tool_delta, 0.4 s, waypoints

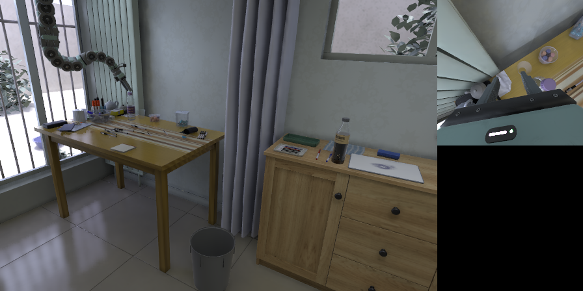R -711 356 2229, 44 87 24, 61 -9 -79, 55. Base. Camera 1333, 1 34 94, 100 -4 0

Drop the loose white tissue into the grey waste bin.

R465450571504505512500 B500500500
